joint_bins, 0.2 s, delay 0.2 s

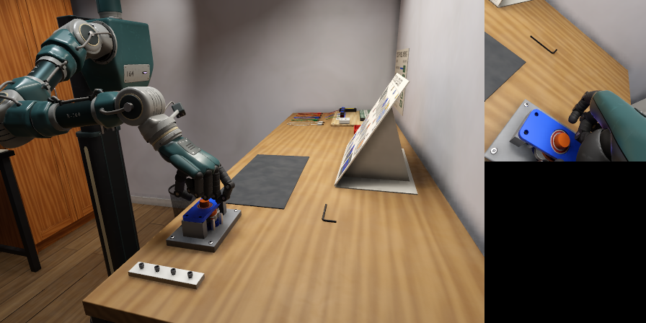R joints 16 58 -14 92 56 -60 9, 549 -396 61, -3 3 -100, 100 3 -3, 32, tips 15 14 109, 16 79 109, 7 44 74, -10 41 64, -21 39 58. Torso joints 711. Base. Camera 832 -896 318, -35 89 -30, 94 35 -6

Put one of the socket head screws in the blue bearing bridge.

129 129 129 129 129 126 129 87 128 128 128 128 128 128 128 128 128 128 127 128 128 128 129 128 128 128 128
